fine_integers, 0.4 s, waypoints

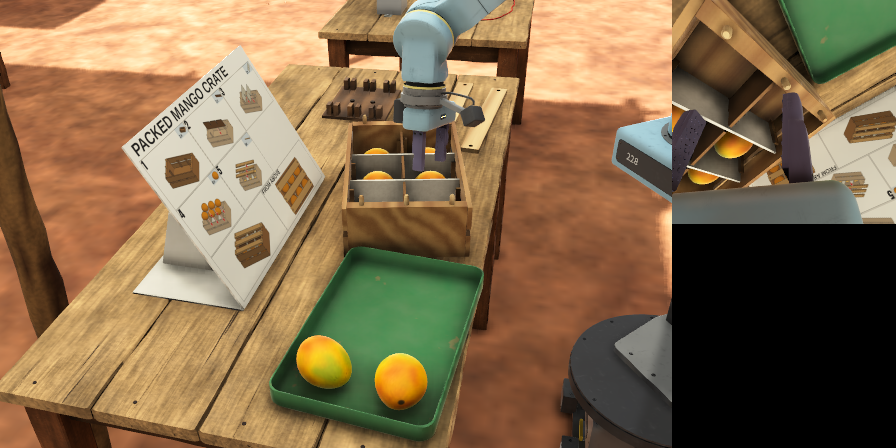R 648 3 172, 14 21 -97, 78 58 23, 67. Camera 1093 902 708, -27 -80 -54, -94 35 -4
64806,347,17240,13801,27605,3839,6686

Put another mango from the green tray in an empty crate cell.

66924,5978,17109,6246,29371,3726,6686
